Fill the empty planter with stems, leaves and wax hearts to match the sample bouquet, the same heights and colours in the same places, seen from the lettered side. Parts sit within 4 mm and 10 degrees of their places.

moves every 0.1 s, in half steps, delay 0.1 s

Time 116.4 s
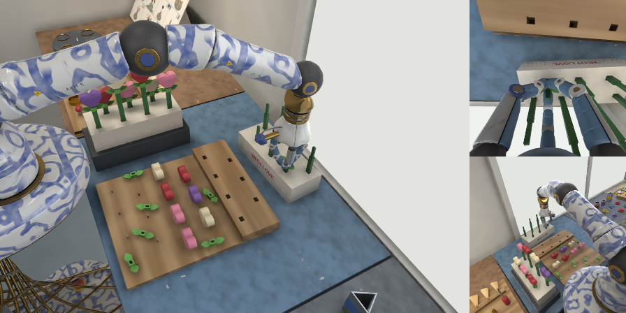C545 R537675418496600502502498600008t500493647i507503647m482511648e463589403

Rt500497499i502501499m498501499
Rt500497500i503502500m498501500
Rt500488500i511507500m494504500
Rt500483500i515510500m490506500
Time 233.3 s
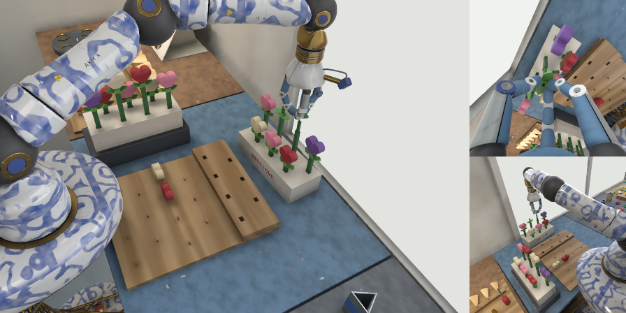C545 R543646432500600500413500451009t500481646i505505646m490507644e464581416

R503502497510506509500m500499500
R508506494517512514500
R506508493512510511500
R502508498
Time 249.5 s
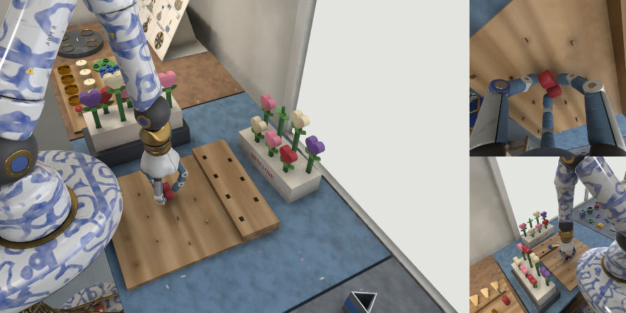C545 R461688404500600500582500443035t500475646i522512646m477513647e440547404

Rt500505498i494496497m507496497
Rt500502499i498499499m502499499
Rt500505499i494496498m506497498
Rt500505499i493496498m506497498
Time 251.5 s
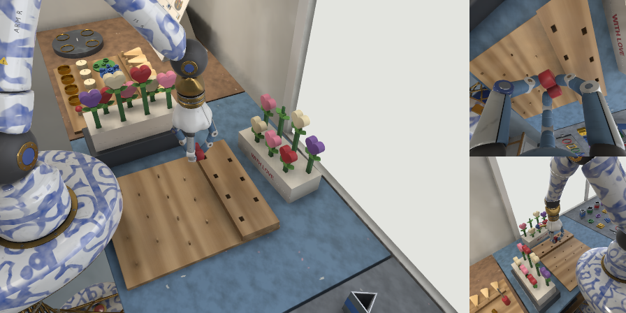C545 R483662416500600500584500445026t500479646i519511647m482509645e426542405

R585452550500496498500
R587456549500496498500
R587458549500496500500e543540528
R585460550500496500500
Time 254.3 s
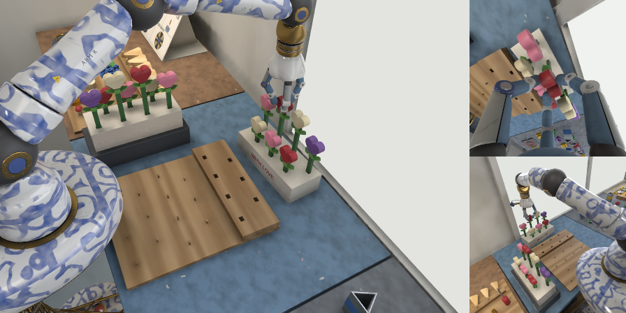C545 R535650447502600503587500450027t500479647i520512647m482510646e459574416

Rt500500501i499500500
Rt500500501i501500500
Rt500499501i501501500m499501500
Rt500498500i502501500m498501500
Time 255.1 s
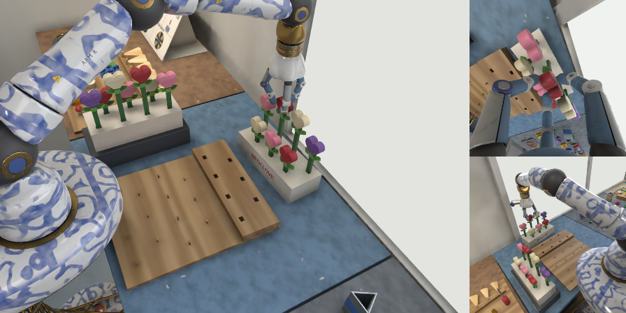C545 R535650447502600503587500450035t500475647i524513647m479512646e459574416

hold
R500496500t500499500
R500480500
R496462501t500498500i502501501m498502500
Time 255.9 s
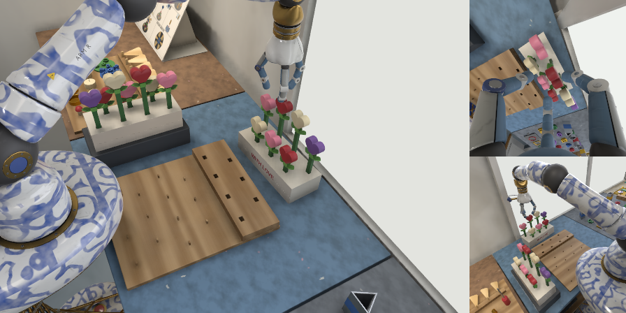C545 R531638449502600503587500451055t500464647i531518647m470518647e455569416

R423456550
R418466553498500502500
R416470555
R416474555497500503500
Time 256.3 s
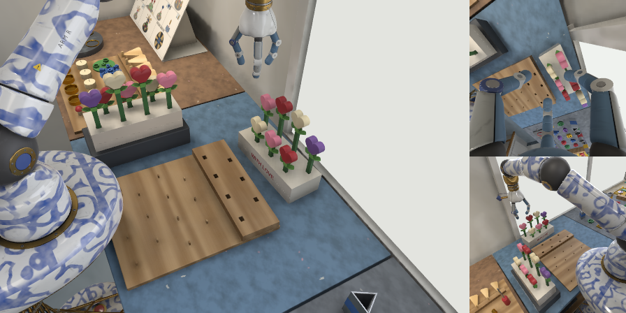C545 R515629460502600502587499451060t500462647i533519646m467519647e443562419

R419480551
R423482550
R435486543
R454492531
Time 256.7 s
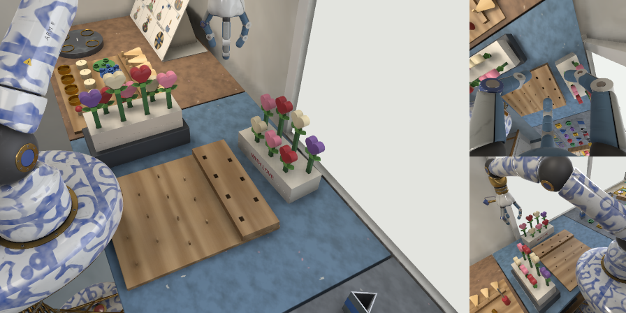C545 R496624472501600500587500451060t500462647i533519646m467519647e432558422

R476496515
hold
hold
hold
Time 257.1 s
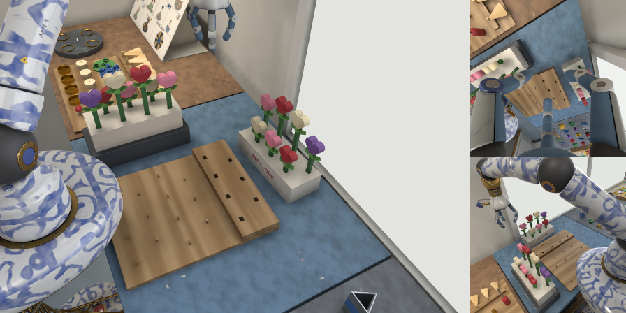C545 R490623476500600500587500451060t500462647i533519646m467519647e428557422

R500500500
hold
hold
hold
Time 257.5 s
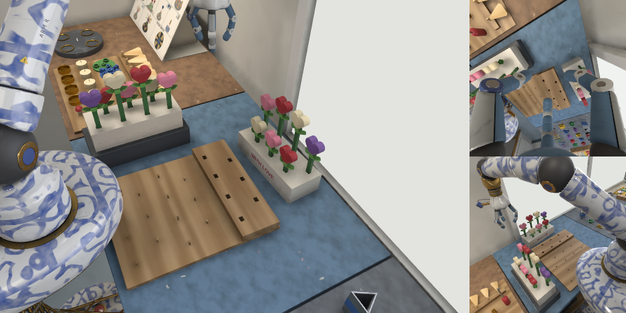C545 R490623476500600500587500451060t500462647i533519646m467519647e429557422

hold
hold
hold
hold
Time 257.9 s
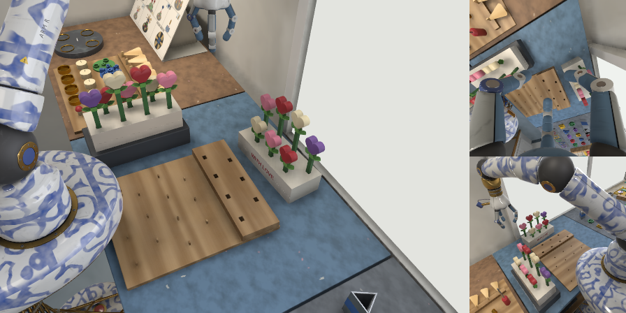C545 R490623476500600500587500451060t500462647i533519646m467519647e429557422

done
